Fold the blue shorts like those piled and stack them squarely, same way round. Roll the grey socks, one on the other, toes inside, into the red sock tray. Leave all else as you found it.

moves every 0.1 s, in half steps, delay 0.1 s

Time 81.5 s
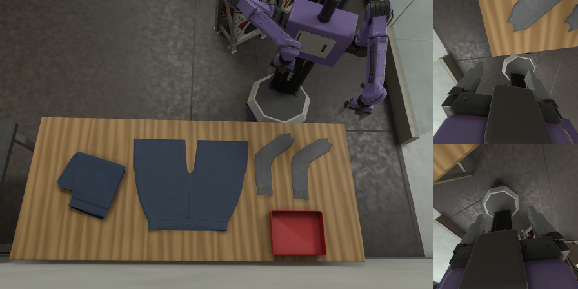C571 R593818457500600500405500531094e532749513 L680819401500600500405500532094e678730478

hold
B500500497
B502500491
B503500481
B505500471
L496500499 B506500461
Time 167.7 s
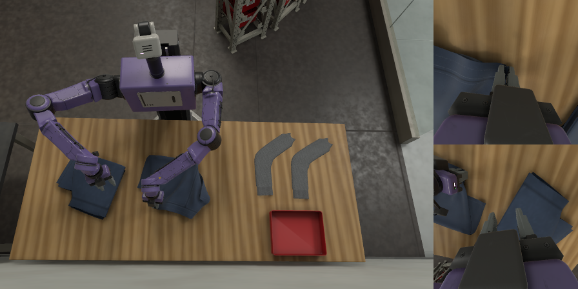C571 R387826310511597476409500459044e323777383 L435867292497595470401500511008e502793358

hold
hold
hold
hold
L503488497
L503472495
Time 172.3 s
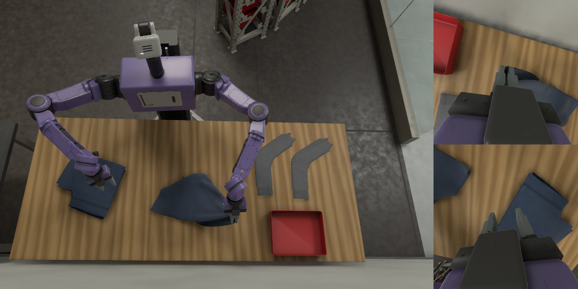C571 R387826310511597476409500459044e323777383 L532828271504583444400500493008e556783382

L542532498496498499500
L537530499
L525520498
L515510500
hold
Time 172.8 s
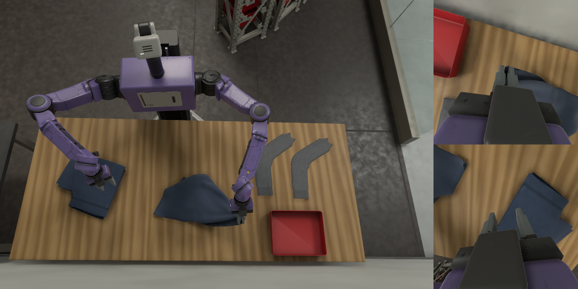C571 R387826310511597476409500459044e323777383 L539834271504582443400500492008e558787384

hold
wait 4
L495488503498500500500
L490474506496502499500
L485462509494502500500
L483456510492502500500
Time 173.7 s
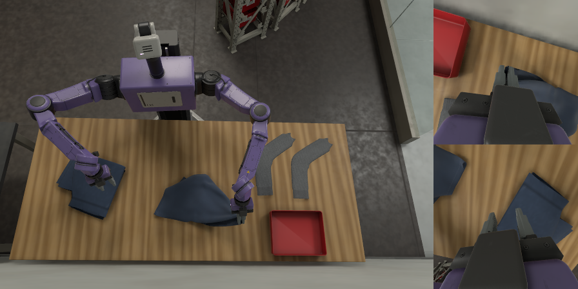C571 R387826310511597476409500459044e323777383 L538831271504581442400500493008e559786385

L479450511490502500500
L479446511490502500500
L476442513490502500500
L474440514488502499500
L471436516488502499500e509490515
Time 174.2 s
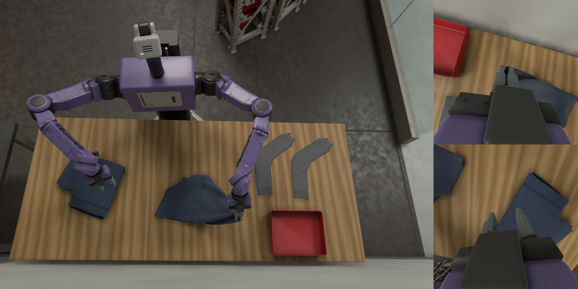C571 R387826310511597476409500459044e323777383 L534821274504577436400500494008e561782388

L469436515488502499500
L469432517486502499500
L467430518486502499500
L464428520486502499500
L462426521486502499500
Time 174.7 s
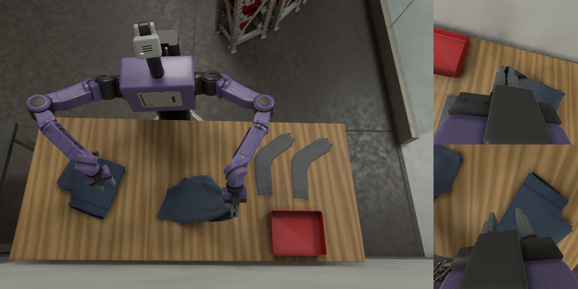C571 R387826310511597476409500459044e323777383 L528808277503570429400500495008e562779391

L462426521485502500500
L459428523485502500500
L457428524485502500500
L454428528486504499500e500486508
L452428529486504499500
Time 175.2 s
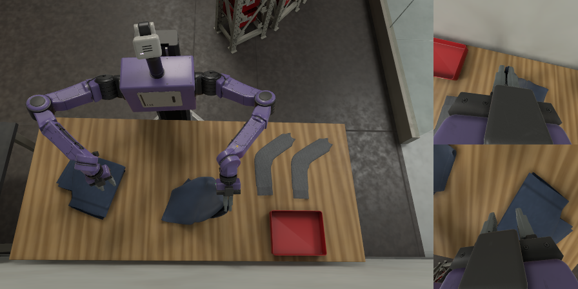C571 R387826310511597476409500459044e323777383 L519793282502563422400500497008e562775394

L452428529486504499500
L450430529485504500500
L452430529485502500500
L452430527485502500500
L454430528485502500500
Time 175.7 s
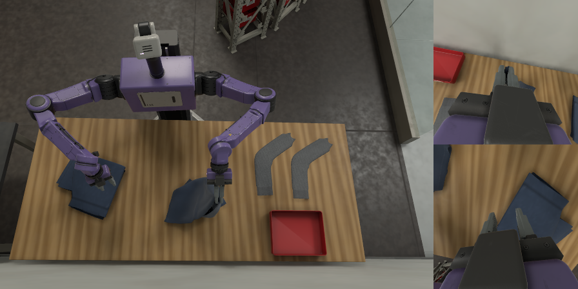C571 R387826310511597476409500459044e323777383 L509779288501555416400500499003e561771395

L458430527486504499500e492482500
L463430526486504499500
L468430523486502499500
L470430519487502501490
L473432518487500501500
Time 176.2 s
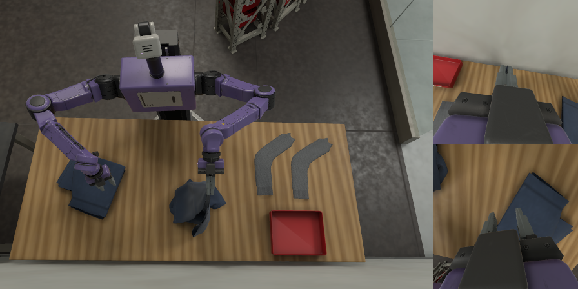C571 R387826310511597476409500459044e323777383 L501765293499547412400501501003e559767395

L475432518487500501500
L477436517487500501500
L480438516488500499500
L482444514490500500500e488486497
L484446513490500500500
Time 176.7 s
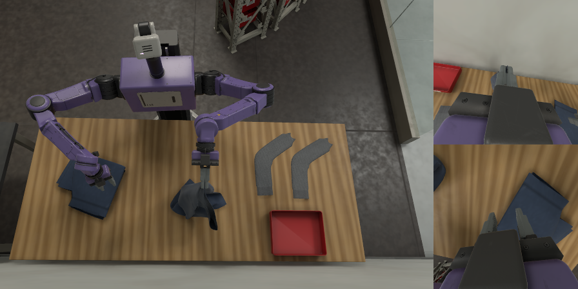C571 R387826310511597476409500459044e323777383 L497752296499539408400500501003e557762396

L487452511492500500500
L489456510492500500500
L492468506
L495482505
hold
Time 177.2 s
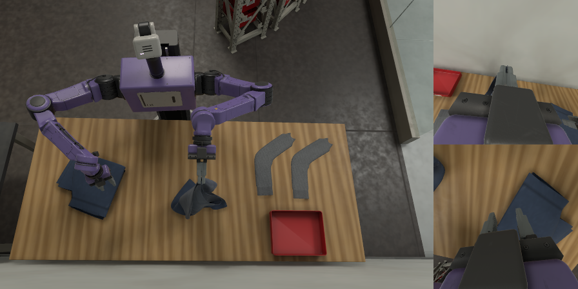C571 R387826310511597476409500459044e323777383 L494743298499535406400500501003e555760396

hold
hold
hold
hold
hold
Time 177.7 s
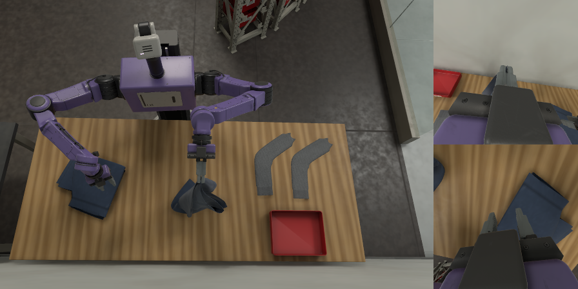C571 R387826310511597476409500459044e323777383 L494743298499534406400500501003e555760396

hold
hold
hold
hold
hold
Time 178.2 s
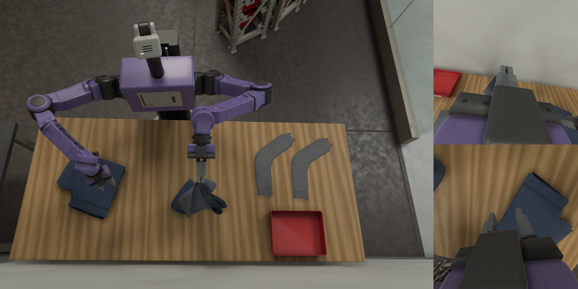C571 R387826310511597476409500459044e323777383 L494743298499534406400500501003e555760396

hold
hold
hold
hold
hold
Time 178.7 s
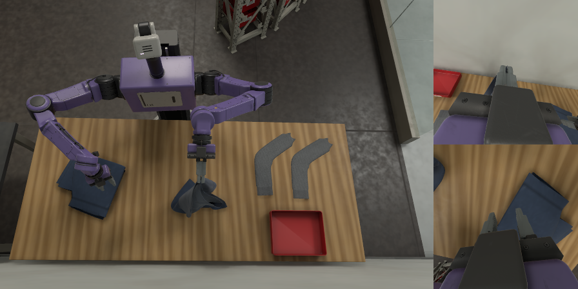C571 R387826310511597476409500459044e323777383 L494743298499534406400500501003e555760396

hold
hold
hold
hold
hold
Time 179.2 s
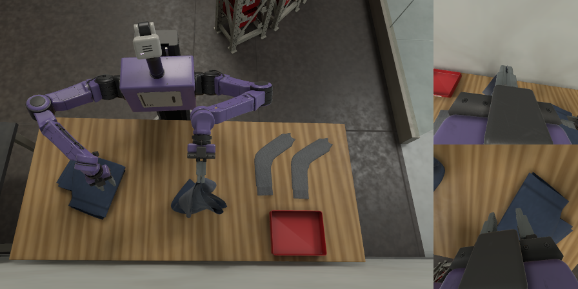C571 R387826310511597476409500459044e323777383 L494743298499534406400500501003e555760396

hold
hold
hold
hold
hold
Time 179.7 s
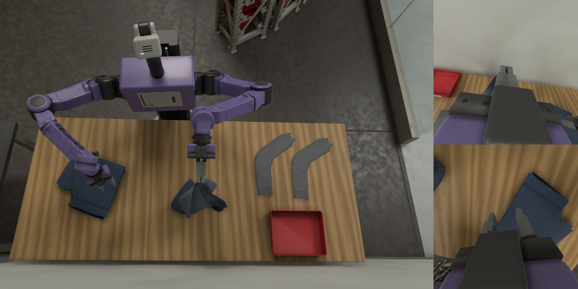C571 R387826310511597476409500459044e323777383 L494743298499534406400500501003e555760396

hold
hold
hold
hold
hold
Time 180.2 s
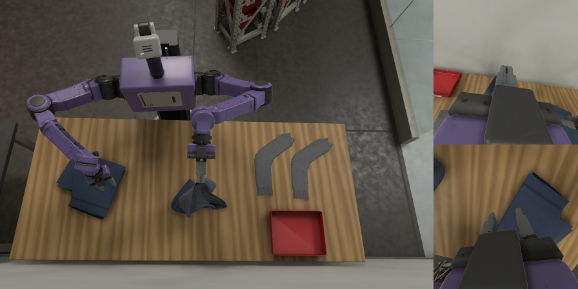C571 R387826310511597476409500459044e323777383 L494743298499534406400500501003e555760396

hold
hold
hold
hold
hold
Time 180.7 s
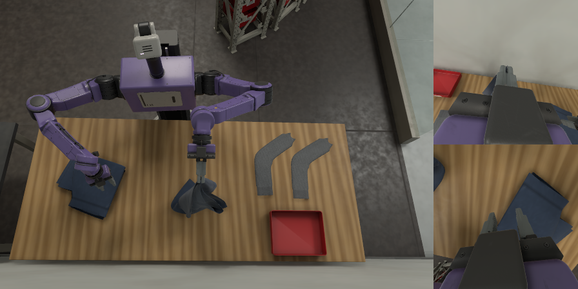C571 R387826310511597476409500459044e323777383 L494743298499534406400500501003e555760396

hold
hold
R503498503498498500500 L501498502500506500500
R507498506495494497503 L501496502500512500500
R510498509493492494500 L501498504500518500500
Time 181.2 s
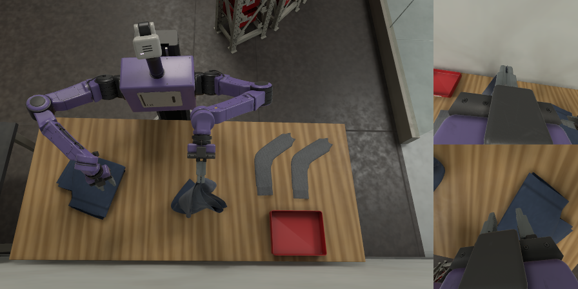C571 R387826310511596476409500459045e322777384 L494743298498535406400500503003e556760396

R512498509491490494500 L501498504500520502500
R514498510491490494500 L500498506498524501500
R516498510489490493500 L499496504498526500500
R518496511488490491500 L500496506498528500500
R520496511488488491503 L500496506500530500500
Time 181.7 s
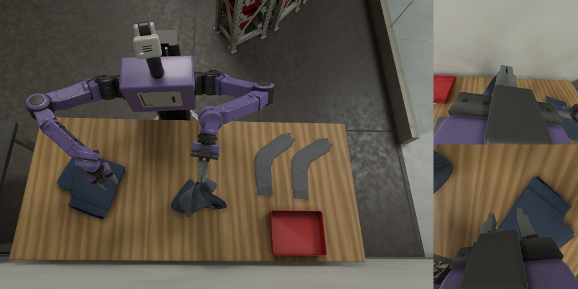C571 R390825312517594471412501452047e320779386 L494742298483534408402500518003e560764398

R520496511486486488500 L500496506500530500500
R520496511486486490500 L500496508500532500500
R521498514486486488500 L500496508500534500500
R523496514486486488503 L498498508500536502500
R523496514486486488500 L500496508498536501500e511528497
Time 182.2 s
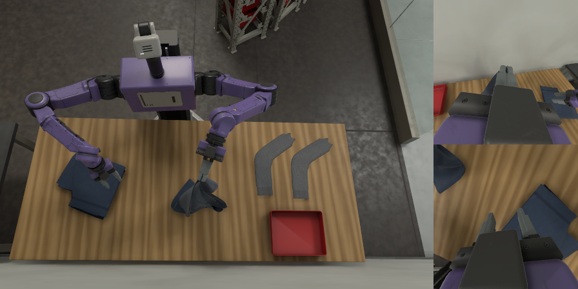C571 R394825314527589464417503444053e317782390 L494742300463535414408500539003e563769399

R526496513484484488500 L500496508498536501500e508528492
R526496513484484488500 L498496510500538500500
R528498513484484488504 L498496510500538500500
R528496513484484488500 L497496512500540500500
R528496513483484487500 L497496512500540500500
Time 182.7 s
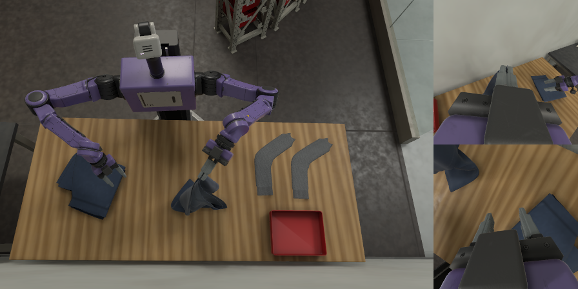C571 R399824317538583459424503435057e314786394 L494742301442534426421500561003e564774397

R530496514483482487500 L497498512500540500500
R530496514483482487503 L497496512500540502500
R530496514485482486500 L497496514500542502500
R530496512485484486500 L497496512500542500500
R530496514487482484500 L497496514498542500500
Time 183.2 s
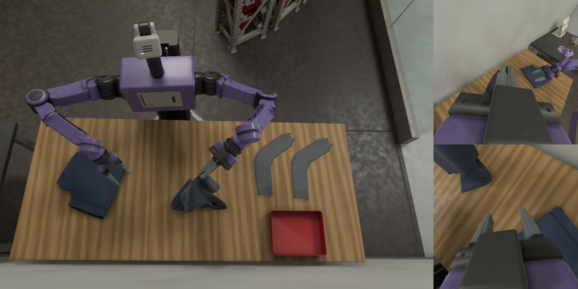C571 R405823319550574455433501426060e313789397 L493741304424534445442500581003e562775393

R530498514487482484503 L497498512498540500500
R530498514490482483500 L497498512500540502500
R532498514490482483500 L497498512500538500500
R532498512490482483500 L499498512500538500500e467500459
R532498512490482483500 L499496514500538500500
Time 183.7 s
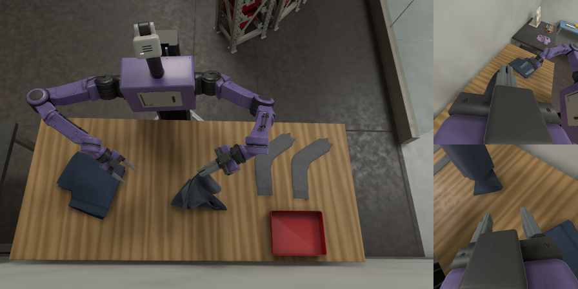C571 R412823322564564456443501418063e312791399 L493741306412534468466500594003e557775386

R530498512492484484500 L499498512500538500500
R530500512492484484504 L499498512500536500500
R530500512492484484500 L499498512500536500500
R528500511491484485500 L499496512500534500500
R528500511493484486500 L500496510500532500500
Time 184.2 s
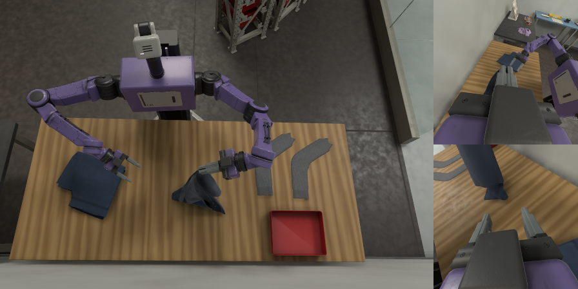C571 R418823324575553461453502412067e312792398 L493741309406535492492500600003e548773378

R526500511493486486500 L500498510500530500500
R524500510493486486500 L500498510500530500500
R522500510493488488500 L501498511500530500500
R523500508493488488503 L501496511500528500500
R521500507494490490500 L500498508500524500500
